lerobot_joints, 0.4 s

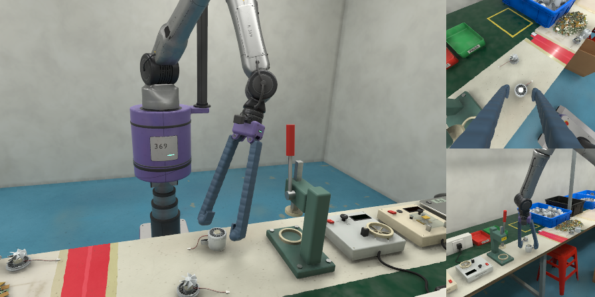R joints -22 47 110 -55 28 -54, 732 109 65, 23 -33 -92, -81 -59 1, 88. Torso joints 200. Camera 1414 -88 516, -92 27 -30, 27 96 2
{"j1.pos": -21.9, "j2.pos": 47.1, "j3.pos": 110.3, "j4.pos": -55.1, "j5.pos": 28.4, "j6.pos": -53.8, "grip.pos": 46, "t1.pos": 199.8}

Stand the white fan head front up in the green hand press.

{"j1.pos": -21.3, "j2.pos": 48.6, "j3.pos": 110.3, "j4.pos": -58.8, "j5.pos": 27.2, "j6.pos": -50.6, "grip.pos": 46, "t1.pos": 199.9}
